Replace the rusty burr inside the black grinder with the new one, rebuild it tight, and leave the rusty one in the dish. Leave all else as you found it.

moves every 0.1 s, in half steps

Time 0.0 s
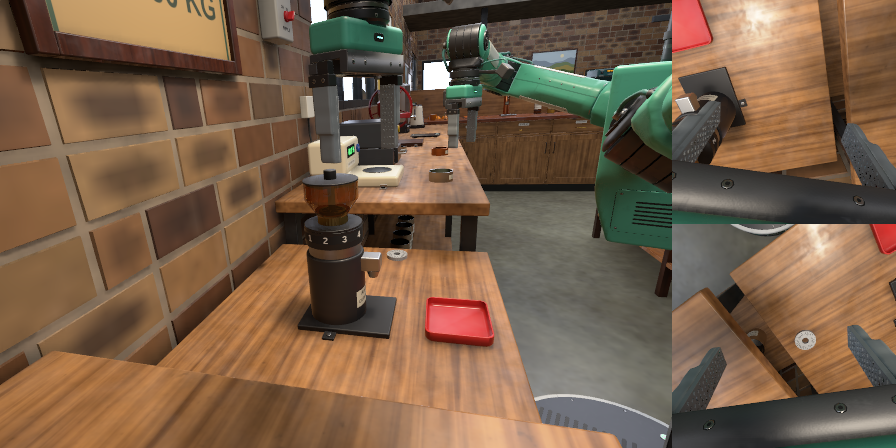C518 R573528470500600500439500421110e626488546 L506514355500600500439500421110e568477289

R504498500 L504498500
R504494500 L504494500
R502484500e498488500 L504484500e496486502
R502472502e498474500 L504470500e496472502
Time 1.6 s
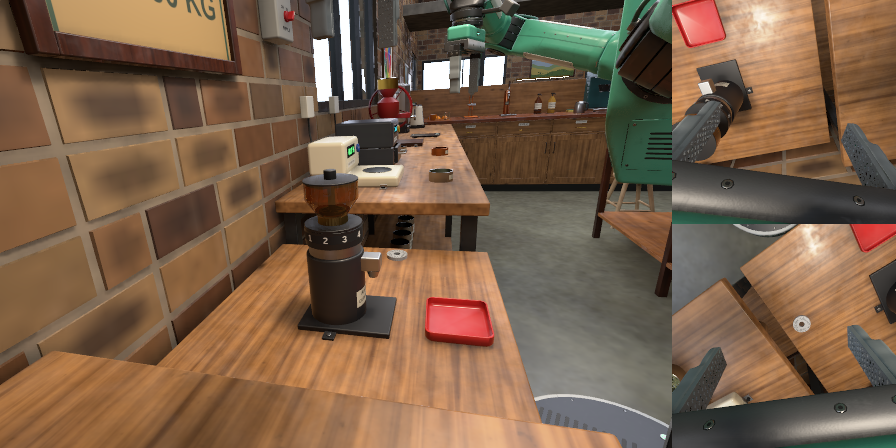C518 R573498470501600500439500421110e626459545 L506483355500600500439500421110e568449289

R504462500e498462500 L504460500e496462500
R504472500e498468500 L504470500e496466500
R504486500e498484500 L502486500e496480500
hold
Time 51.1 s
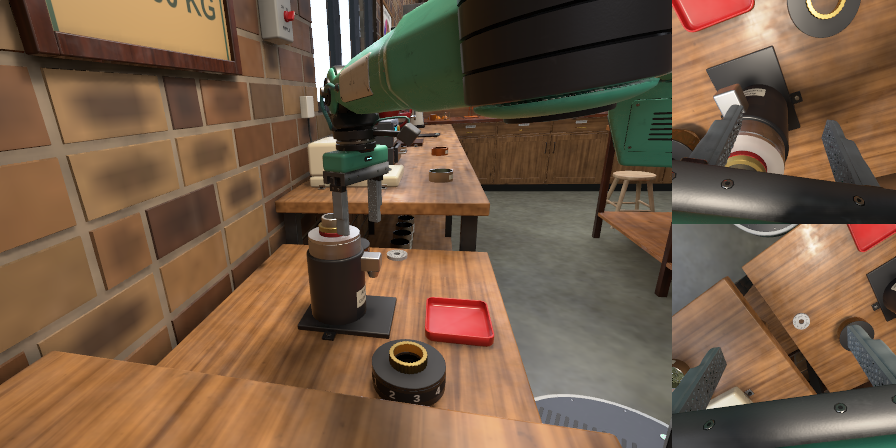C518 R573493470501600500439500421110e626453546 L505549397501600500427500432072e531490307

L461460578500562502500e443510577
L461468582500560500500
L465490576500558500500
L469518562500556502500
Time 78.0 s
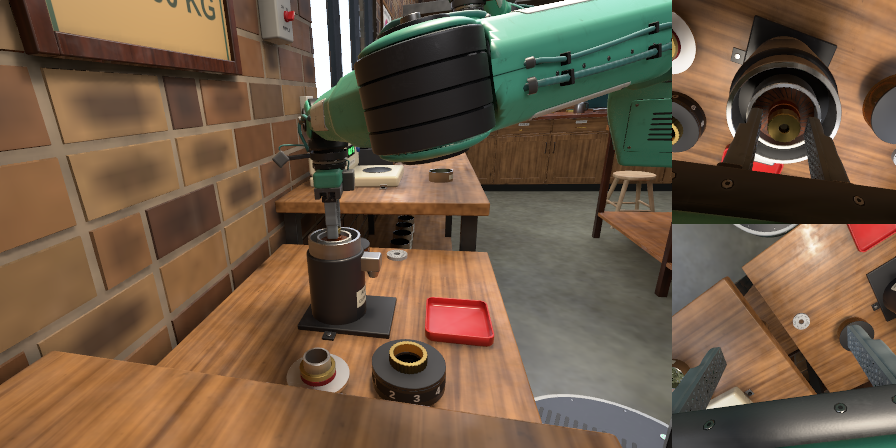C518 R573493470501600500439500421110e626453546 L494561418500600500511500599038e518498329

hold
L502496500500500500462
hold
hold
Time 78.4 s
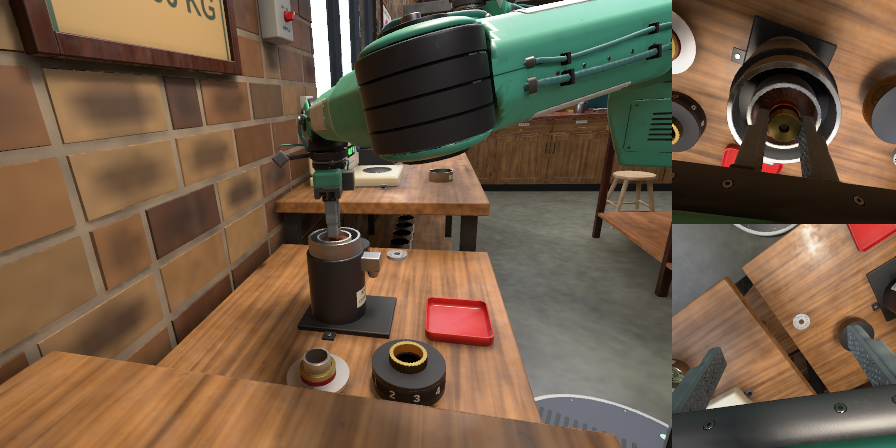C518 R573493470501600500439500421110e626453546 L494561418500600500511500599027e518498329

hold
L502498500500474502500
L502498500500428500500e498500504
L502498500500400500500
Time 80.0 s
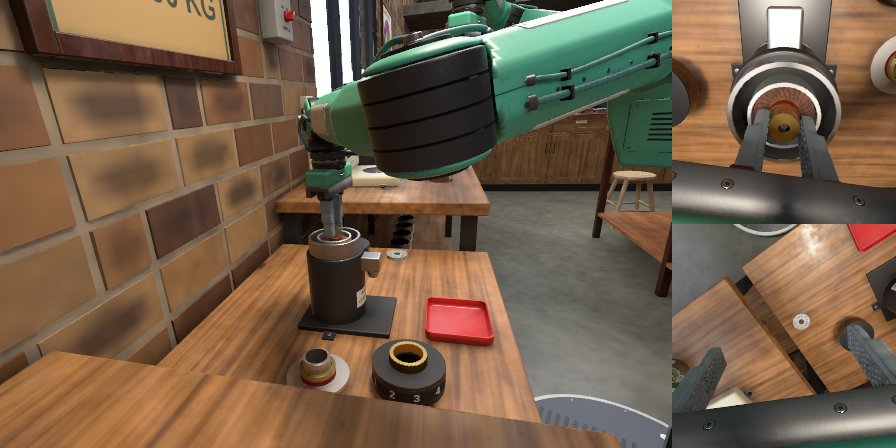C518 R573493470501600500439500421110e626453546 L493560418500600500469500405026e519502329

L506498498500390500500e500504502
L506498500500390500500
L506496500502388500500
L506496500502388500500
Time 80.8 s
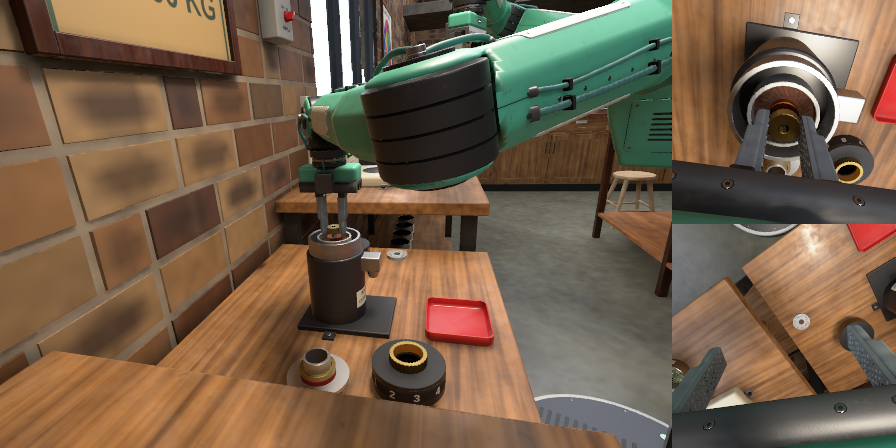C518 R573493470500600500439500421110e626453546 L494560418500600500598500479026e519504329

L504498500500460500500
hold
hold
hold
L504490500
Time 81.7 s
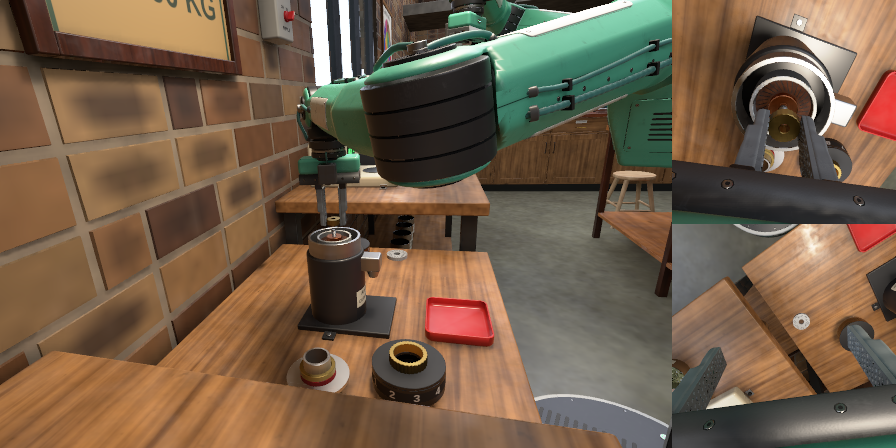C518 R573493470501600500439500421110e626453546 L494554418500600500599500489026e519503329

L540456526500520500500
L562480541500526500500e488502528
L577508551500528500500e486510538
L581530553500530500500
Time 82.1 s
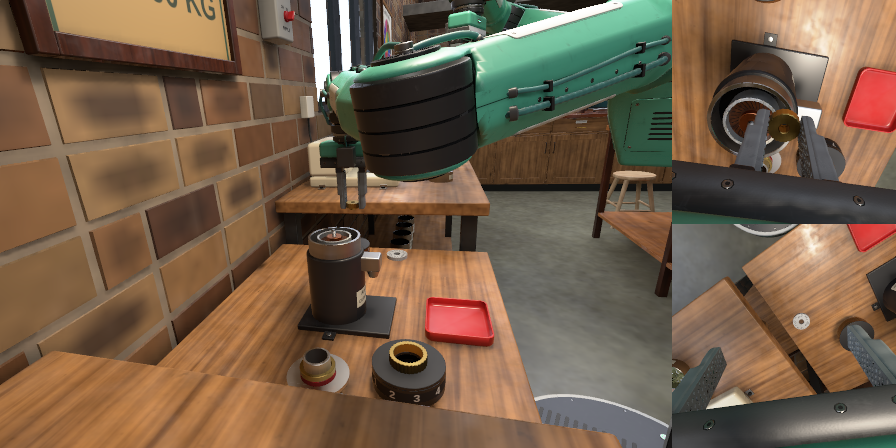C518 R573493470501600500439500421110e626453546 L506551426500600500596500471026e516503335

L579542551500530500500
L576552547502530500500
L570558545502530500500
L566564541500530500500
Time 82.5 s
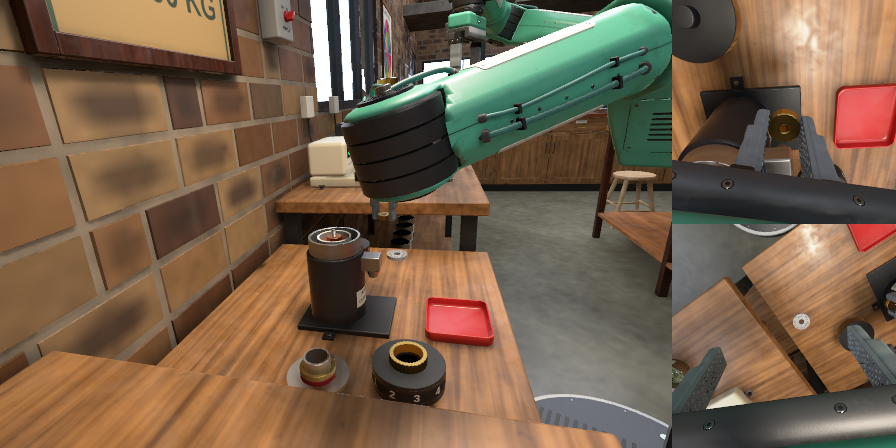C518 R573493470501600500439500421110e626453545 L522562437500600500586500449026e515511345

L562570539500528500500
L556576535500530500500e504538542
L548582531500530500500e508540538
L540588524502530500500e512540532
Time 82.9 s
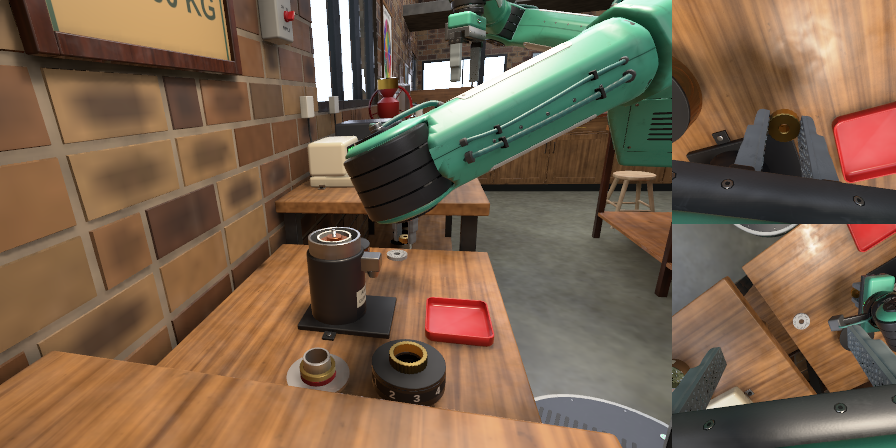C518 R573493470500600500439500421110e626453545 L534580445500600499572499431026e516521355

L532590518502528500500
L520582512500526500500
L512572506500522500500
L506558504502512502500
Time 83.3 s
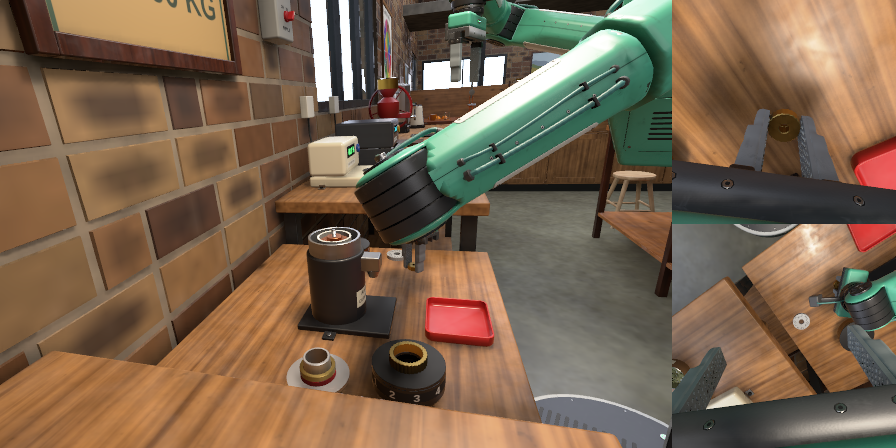C518 R573493470501600500439500421110e626453545 L539599447501600499557499418026e519529359

L502542500502504502500
L504526498
L502512500
hold
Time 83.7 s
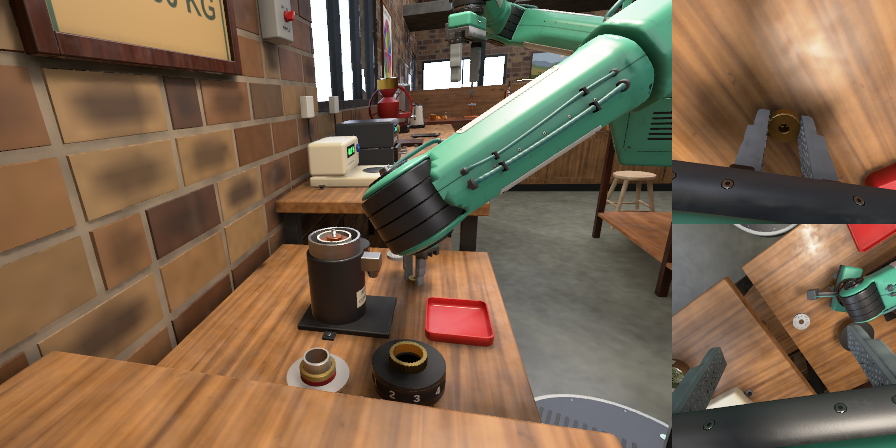C518 R573493470500600500439500421110e626453545 L539606447500600500556500417026e521532359

L502500500
hold
hold
L502500500500500500510
L502500500500500500507
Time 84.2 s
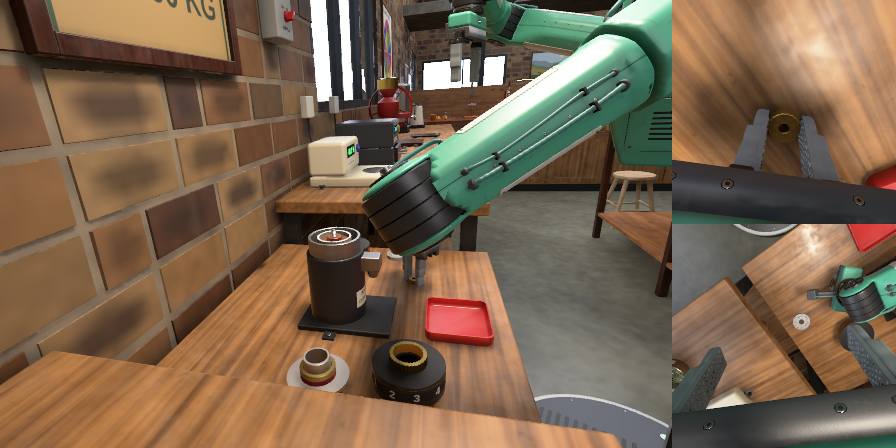C518 R573493470500600500439500421110e626453545 L539606447500600500556500417036e521532359

hold
hold
L502494500
L502488500e494492506
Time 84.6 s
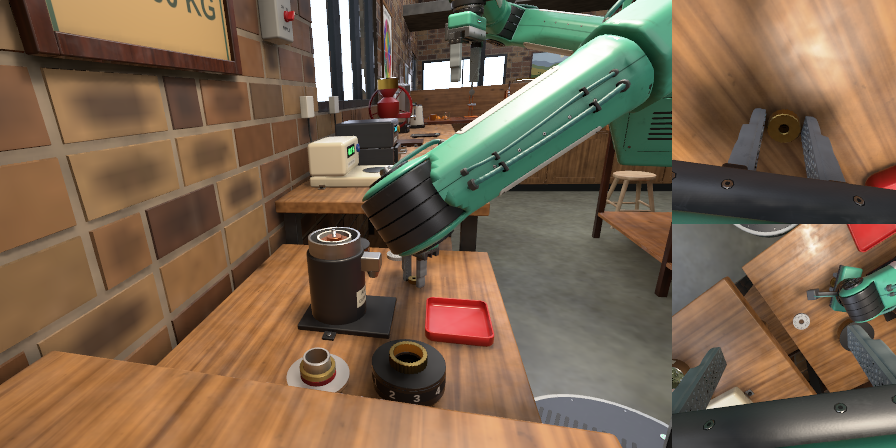C518 R573493470501600500439500421110e626453545 L539606447500600500556500417033e521532359

L502480500
L502468500
L500450498
L496430496
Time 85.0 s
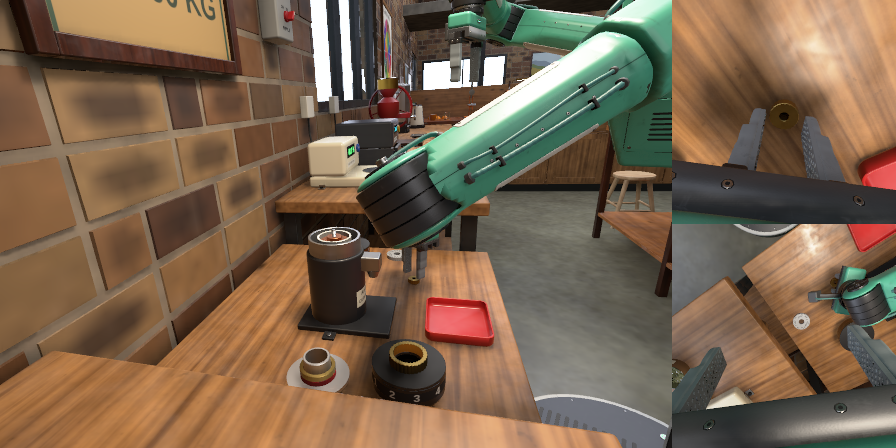C518 R573493470501600500439500421110e626453545 L539599447500600500556500417033e519528359

L488414492
L478402484e480448484
L466400476
L456404470
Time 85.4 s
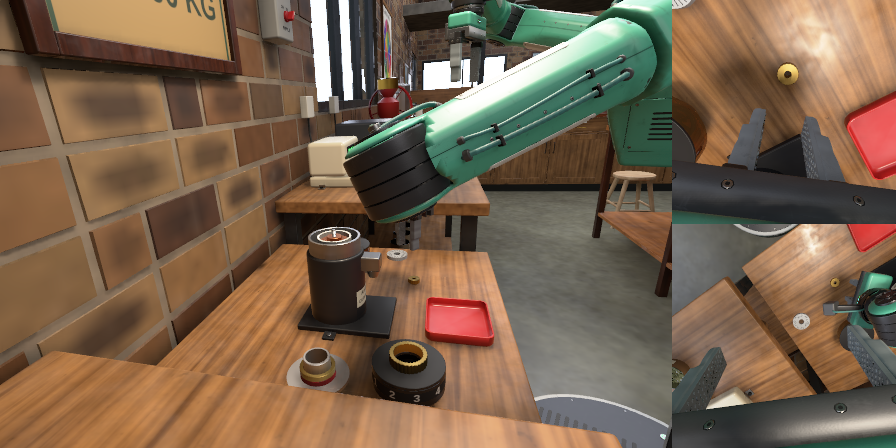C518 R573493470500600500439500421110e626453545 L533579444500600501556501417033e516518354

L448414463498500500500
L438418459
L432426455
L429434451
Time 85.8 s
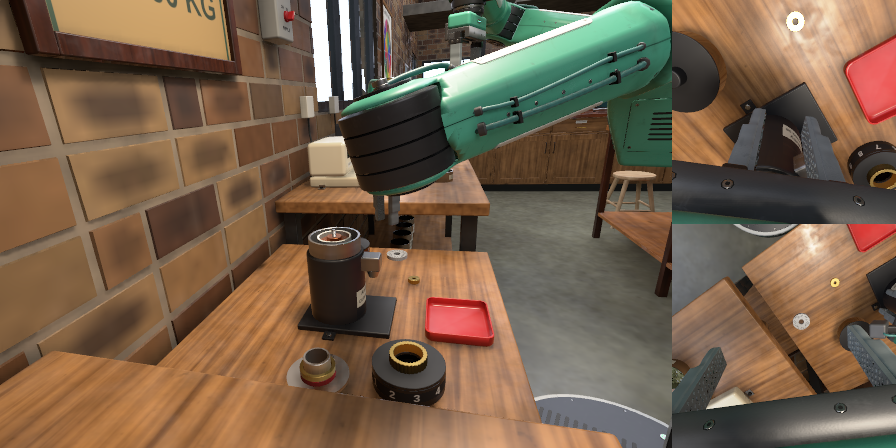C518 R573493470501600500439500421110e626453545 L520561435500600500556500417033e515508343

L425444447
L419452445e508462454
L421470445
L427496449
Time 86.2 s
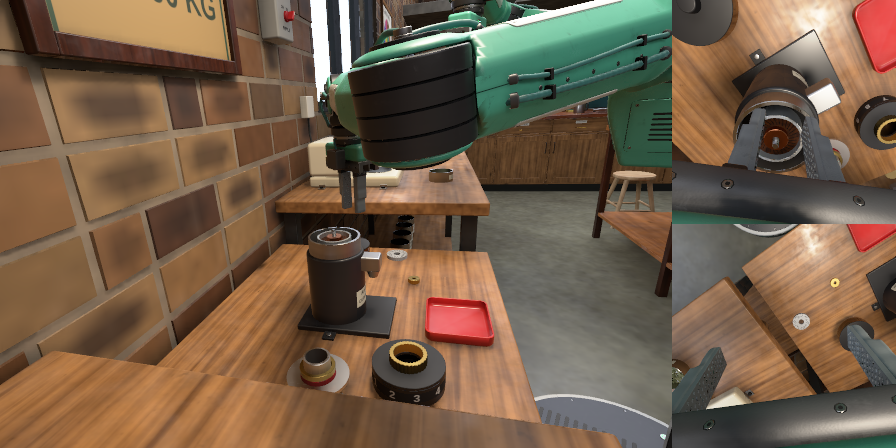C518 R573493470500600500439500421110e626453545 L502551423500600500556500417033e517500332

L444514463
L472522482
L492520494
hold
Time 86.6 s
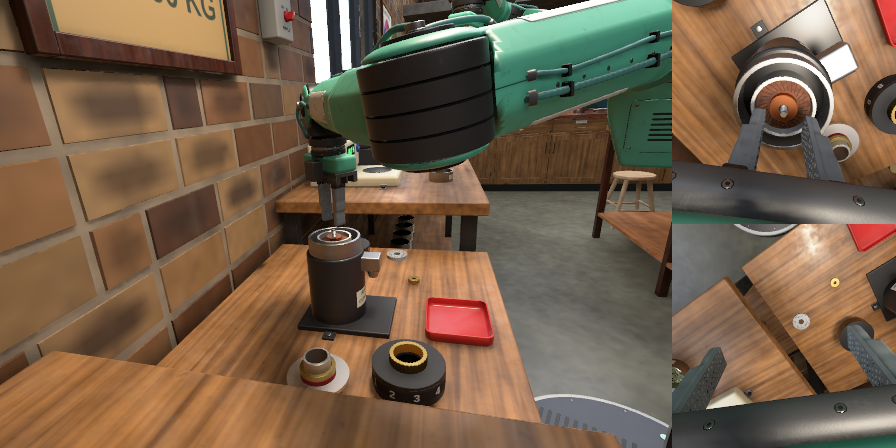C518 R573493470501600500439500421110e626453546 L494555418500600500556500417033e518500329

L504500500
hold
hold
L502506500
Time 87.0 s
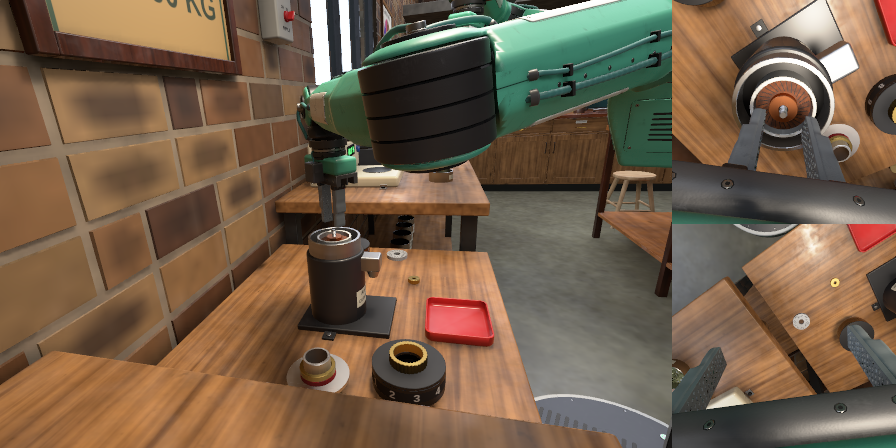C518 R573493470500600500439500421110e626453546 L494555418500600500556500417033e518500329

L502516500
L502528502
L502536502
L504528500
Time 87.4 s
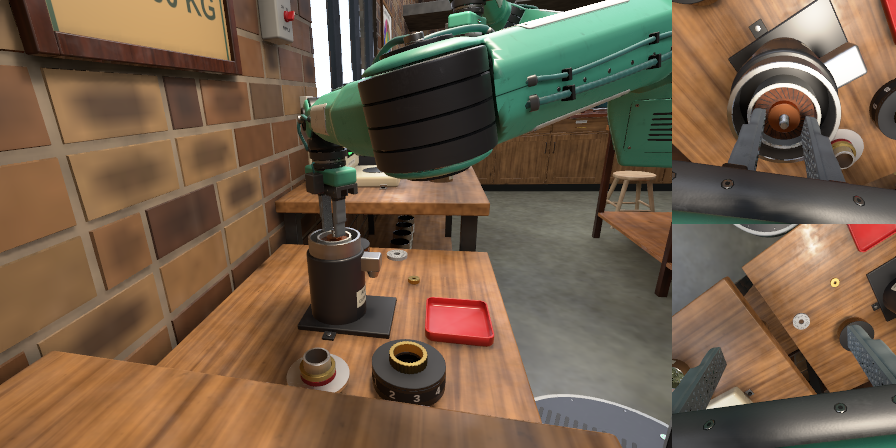C518 R573493470501600500439500421110e626453546 L494561418500600500556500417033e519502329

L504514500
L504504500
hold
hold
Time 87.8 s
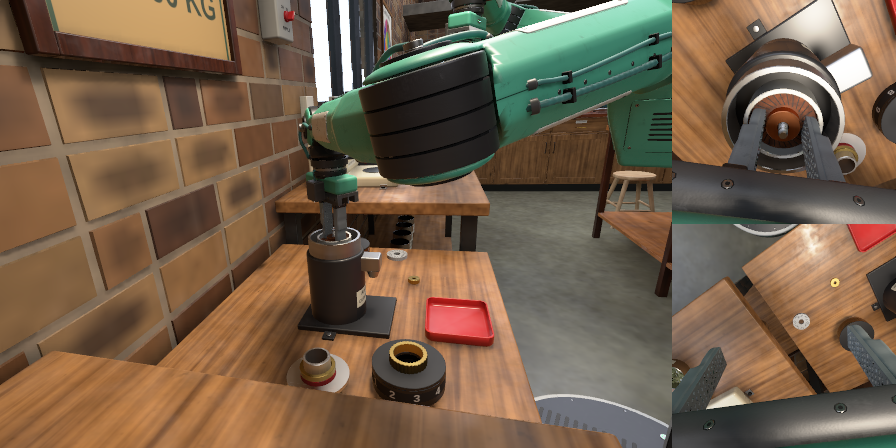C518 R573493470500600500439500421110e626453546 L494564418500600500556500417033e519503329

hold
L502496500500500500509
hold
L502498500
hold
L504494500
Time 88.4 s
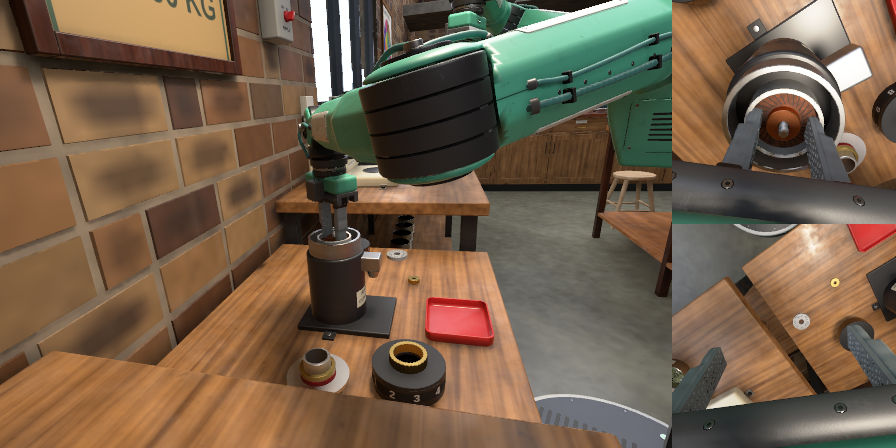C518 R573493470501600500439500421110e626453546 L494564418500600500556500417039e519503329

L504486500
L502472500
L502456500
L502444500e494480506
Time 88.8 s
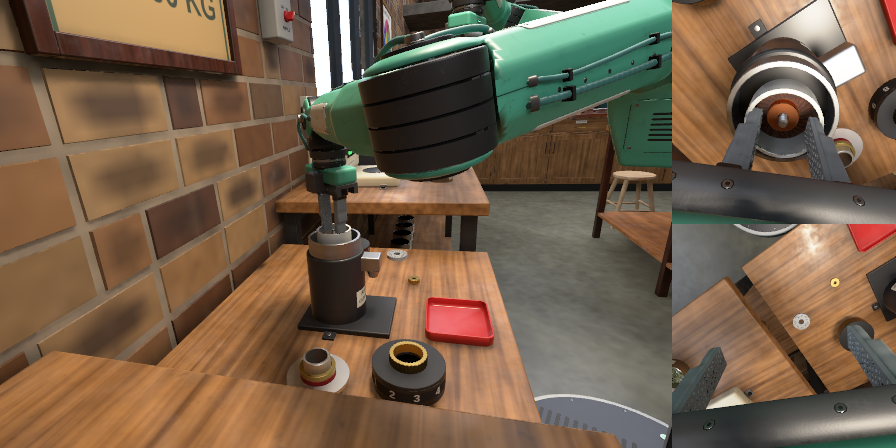C518 R573493470501600500439500421110e626453546 L494558418500600500556500417039e519501329

L502438500e494476504
L490440488
L464450464
L445472443
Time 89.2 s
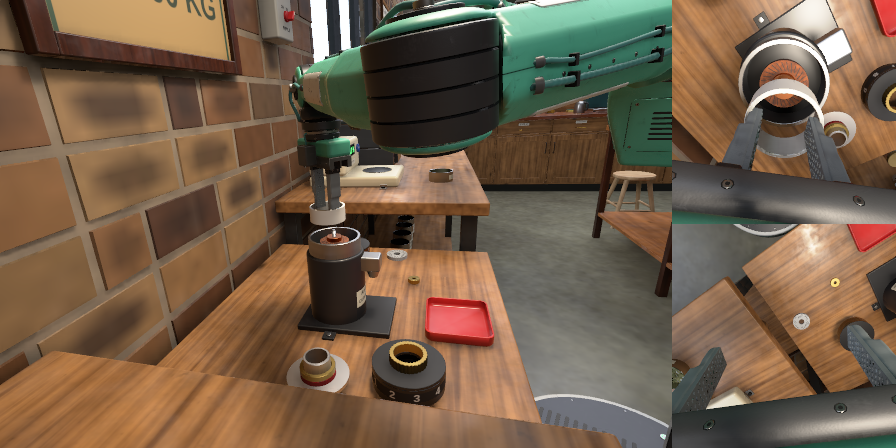C518 R573493470500600500439500421110e626453546 L490546414500600500556500417039e519496326

L437496433
L435518433
L437532435
L441544439
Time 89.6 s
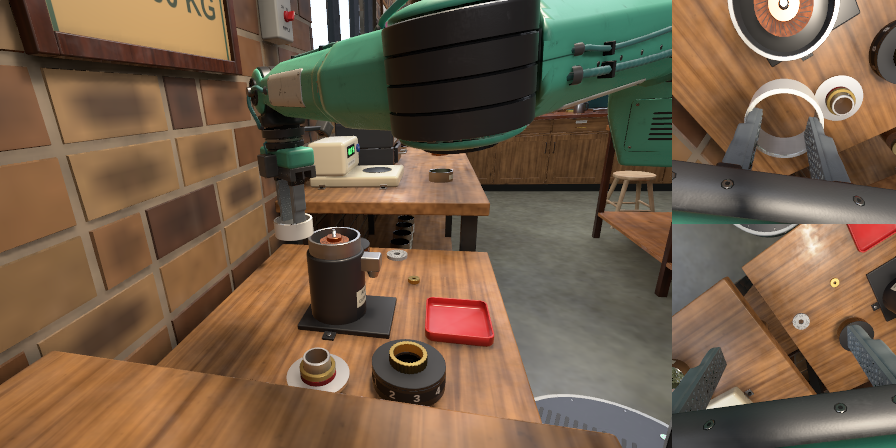C518 R573493470500600500439500421110e626453546 L475549400501600500556500417039e522495320

L445552443
L451560445
L455568452
L460576458e496514510
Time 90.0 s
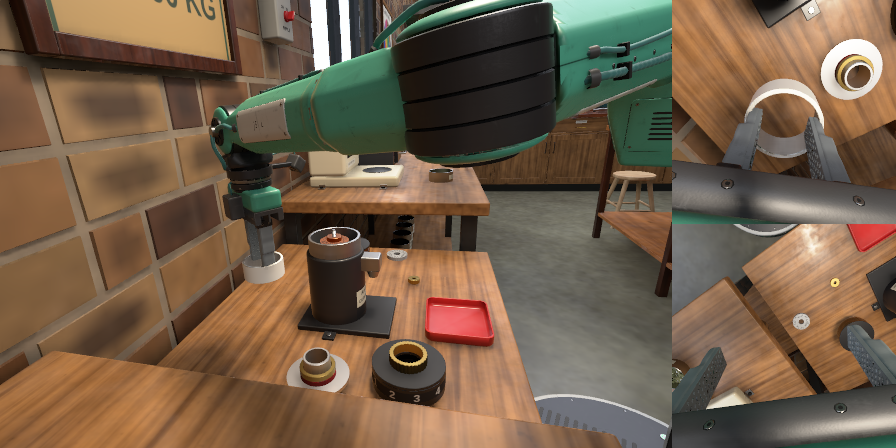C518 R573493470500600500439500421110e626453546 L463563388501600500556500417039e524498318

L466582466
L474584474
L482590480
L488586486
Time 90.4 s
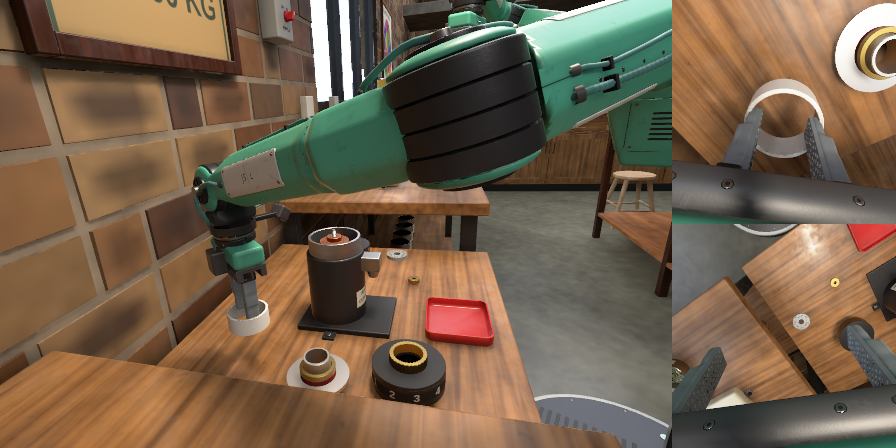C518 R573493470500600500439500421110e626453546 L456583381501600500556500417039e523503322

L494580492
L500564496
L504550500
L504532502
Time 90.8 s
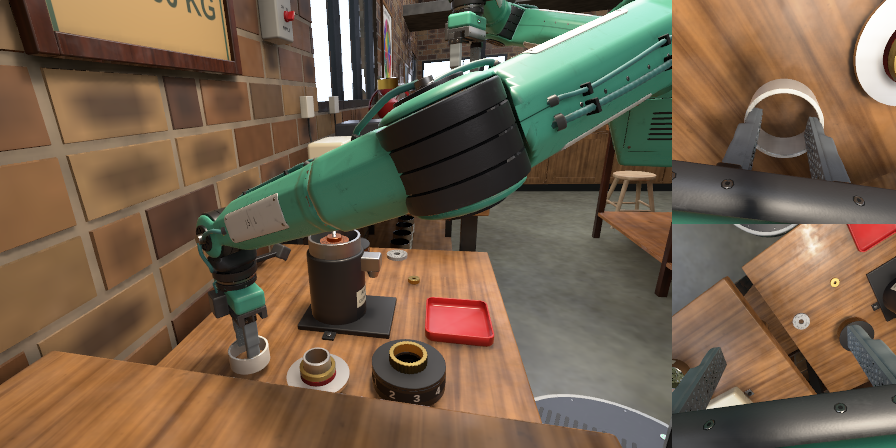C518 R573493470500600500439500421110e626453546 L455599380500600500556500417039e523510326

L502518500
L502508500
hold
hold
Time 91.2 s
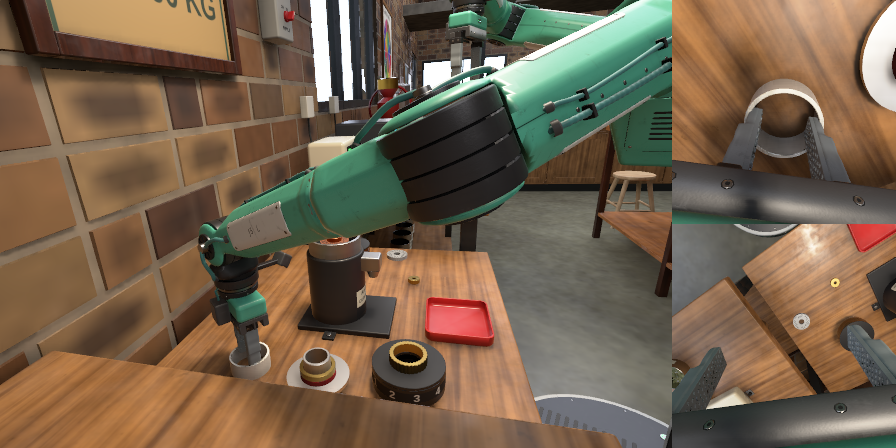C518 R573493470500600500439500421110e626453546 L455601380500600500556500417039e522511327

hold
L504504500500500500492
hold
hold
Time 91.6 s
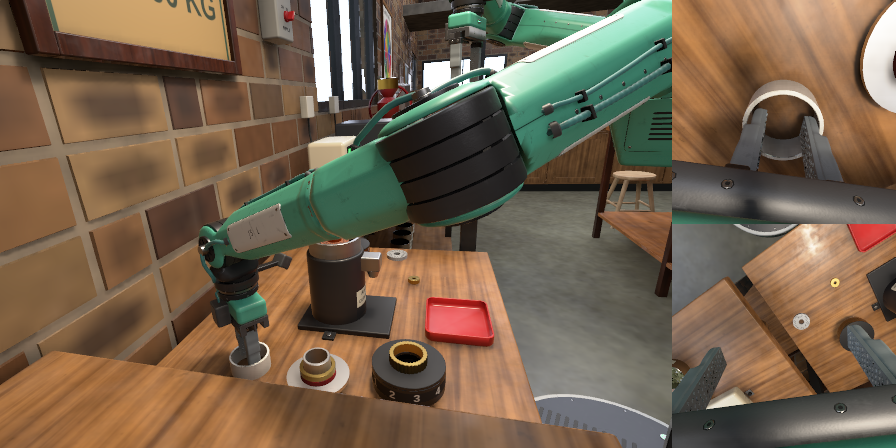C518 R573493470501600500439500421110e626453546 L455602380500600500556500417031e522511327

hold
L504492502
L504488500
L502480500
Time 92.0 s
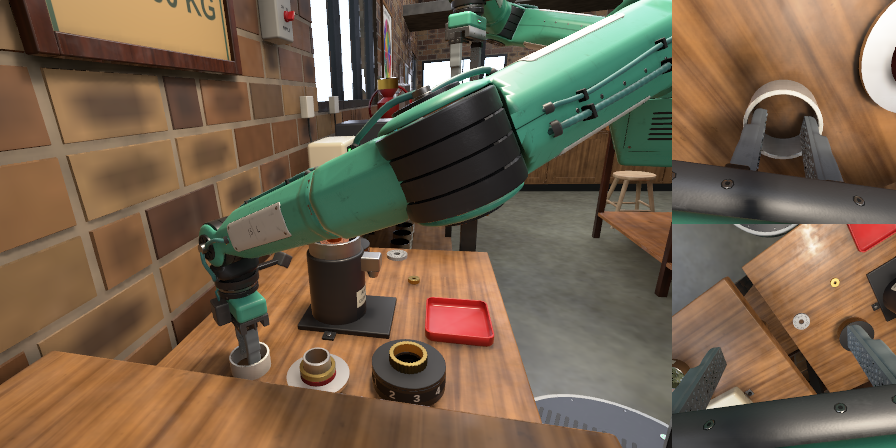C518 R573493470500600500439500421110e626453546 L455601380500600500556500417031e523511326

L502472500500500502503e496488498
L502458502e496480494
L504440504500500500500e498476490
L512420510
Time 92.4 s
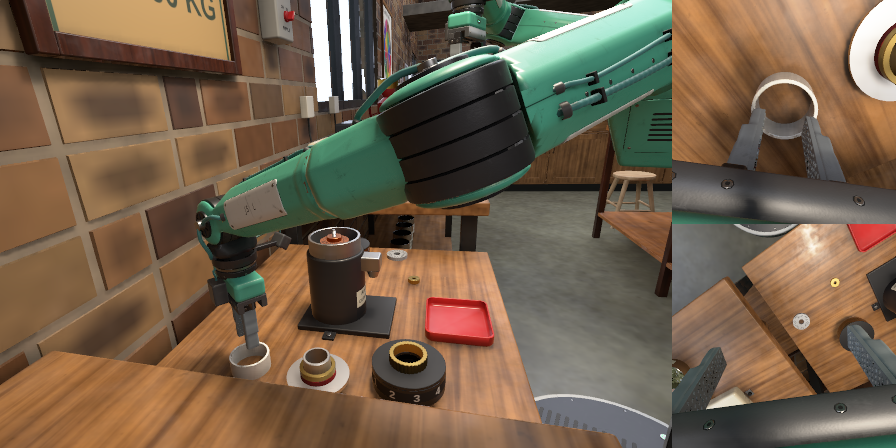C518 R573493470501600500439500421110e626453546 L455590381500600500556500417034e522506324

L522404518
L532402530
L542408538
L550416547
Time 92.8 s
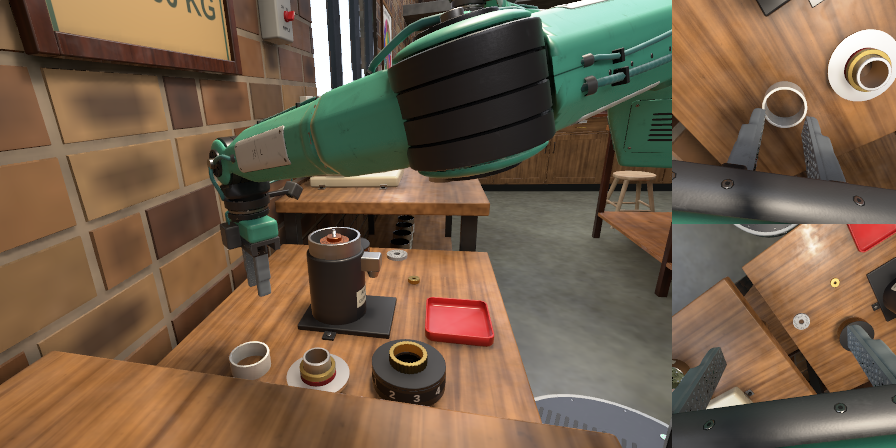C518 R573493470501600500439500421110e626453546 L463570388499600500556500417034e524500319

L555424553
L561434561
L567442565e488490518
L571452567e486492522
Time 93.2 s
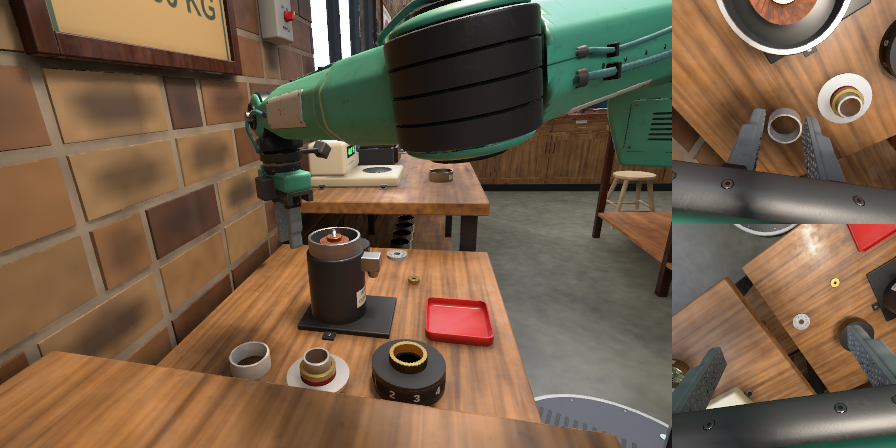C518 R573493470501600500439500421110e626453546 L477556401500600500556500417034e523497320

L573462571
L571476569
L565492563
L551506549
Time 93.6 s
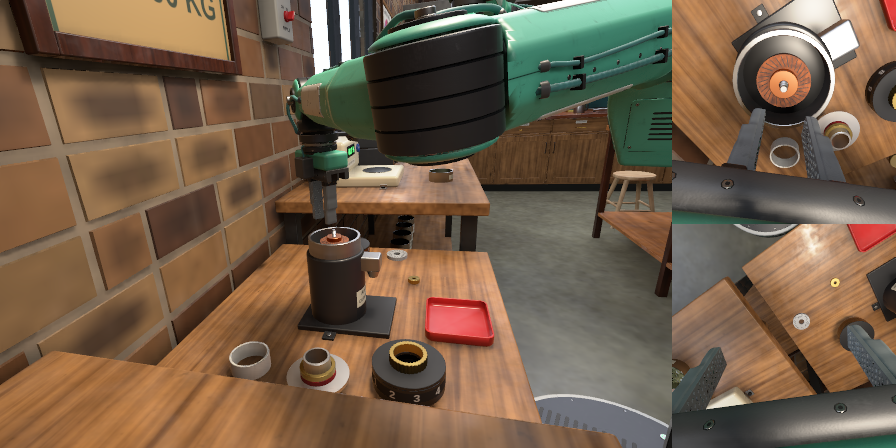C518 R573493470501600500439500421110e626453546 L491553416500600500556500417034e519498326

L532516528
L514514510
L506506502
hold
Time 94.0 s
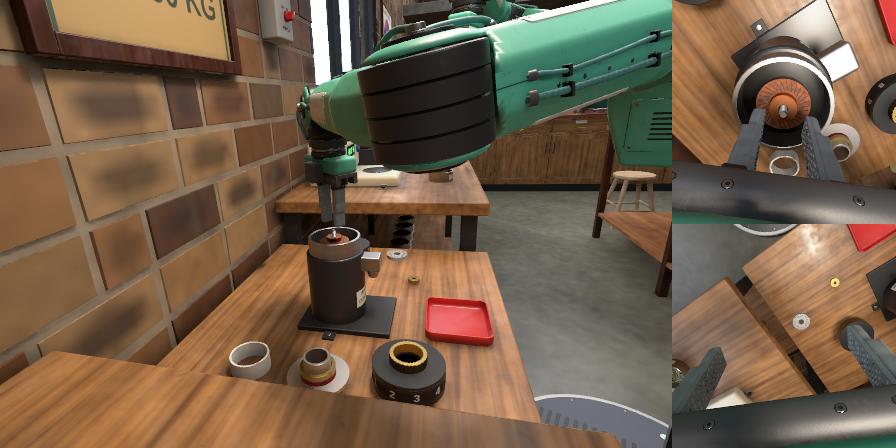C518 R573493470501600500439500421110e626453546 L494555418500600500556500417034e518500329

hold
hold
L502498500500500500531
hold
hold
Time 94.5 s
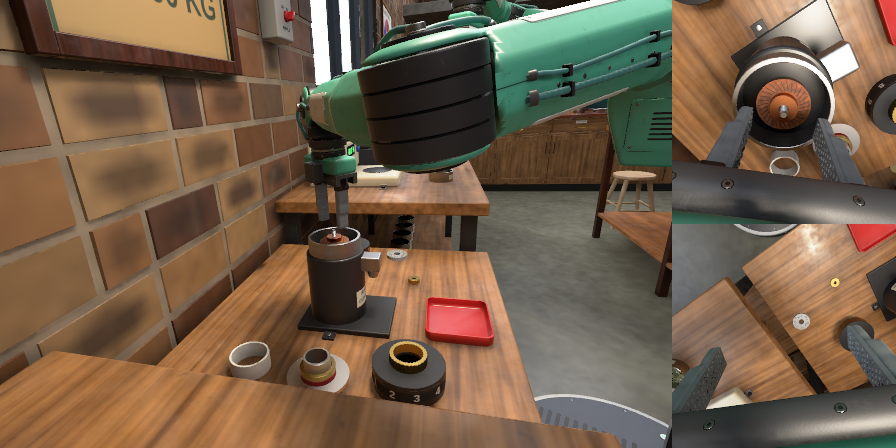C518 R573493470501600500439500421110e626453546 L494555418500600500556500417065e518500329

hold
L504502500
L502508500
L502518500
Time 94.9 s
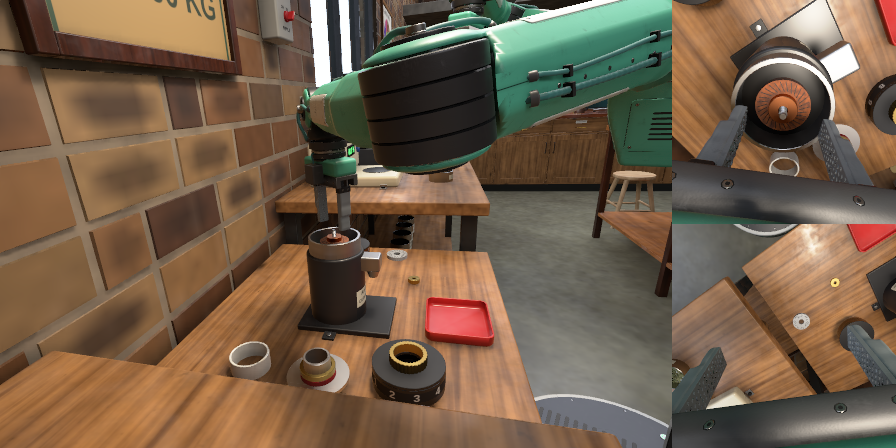C518 R573493470500600500439500421110e626453546 L494556418500600500556500417065e519501329

L502526502
L502530502
L504532500
L504528500
